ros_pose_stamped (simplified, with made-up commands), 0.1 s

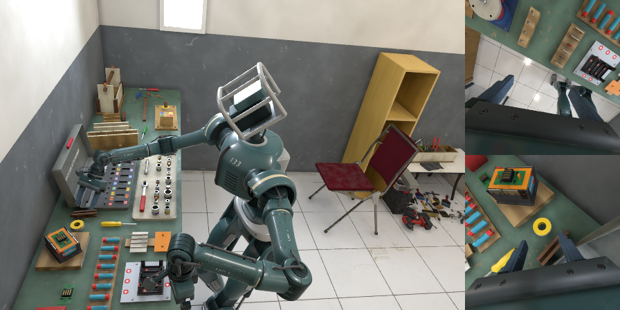R 645 -249 81, 43 44 -79, 72 -70 0, 61. L 415 421 273, 0 0 -100, 1 -100 0, 110. Base. Camera 576 962 1143, -36 -75 -56, -92 37 11
right_pose: {position: {x: 0.6451, y: -0.2491, z: 0.0814}, orientation: {x: -0.871, y: -0.368, z: -0.299, w: 0.126}}
right_gripper: {position: 0.0611}
left_pose: {position: {x: 0.4146, y: 0.4206, z: 0.2728}, orientation: {x: 1.000, y: 0.004, z: 0.000, w: 0.002}}
left_gripper: {position: 0.1100}
base: {forward: 0.0000, left: 0.0000, turn_left: 0.000}

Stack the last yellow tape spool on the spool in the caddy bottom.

right_pose: {position: {x: 0.6476, y: -0.2471, z: 0.0764}, orientation: {x: -0.872, y: -0.368, z: -0.299, w: 0.126}}
base: {forward: 0.0000, left: -0.0001, turn_left: 0.000}
